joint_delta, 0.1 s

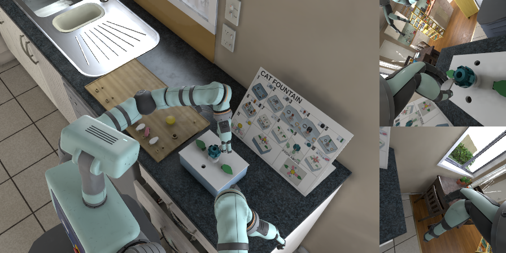R joints 153 105 -104 129 -146 144 -144, 365 -363 284, 0 0 -100, 64 -77 0, 81, tips 13 -10 103, 18 89 104, 3 90 105. L joints 90 31 -44 71 137 -105 -26, 538 -10 150, 13 -6 -99, 41 91 0, 22, tips 12 -22 104, 20 -55 105, 5 -57 105. Torso joints 212. Base. Camera 5 -535 1269, 35 48 -80, 81 -58 0

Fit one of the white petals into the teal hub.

L501500500500501499501505t500502500i500496500m500498500 B500500500
